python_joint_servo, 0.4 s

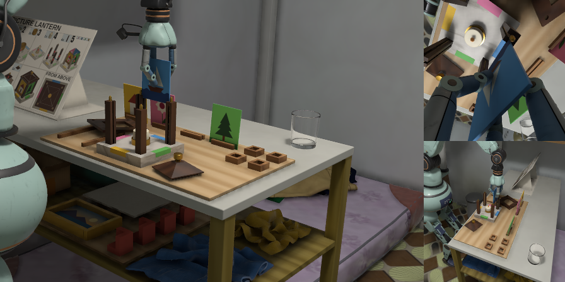R joints -2 21 104 -1 47 2, 467 12 968, -1 -1 -100, 100 1 -1, 0, tips 0 -9 145, 5 4 145, -5 3 145. Torso joints 274. Base. Camera -636 -1018 1298, 76 58 -30, 62 -78 4
arm.servo_j([-0.033, 0.373, 1.811, -0.024, 0.825, 0.035])
arm.gripper.move(0.000)
arm.move_thumb(0.000, -0.009, 0.145)
arm.move_index(0.005, 0.004, 0.145)
arm.move_middle(-0.005, 0.003, 0.145)
torso.move(0.274)
base.move(0.000, 0.000, 0.000)

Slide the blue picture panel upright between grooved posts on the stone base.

arm.servo_j([-0.032, 0.392, 1.820, -0.024, 0.796, 0.035])
arm.gripper.move(0.042)
arm.move_thumb(0.000, 0.020, 0.124)
arm.move_index(-0.030, -0.017, 0.110)
arm.move_middle(0.029, -0.017, 0.110)
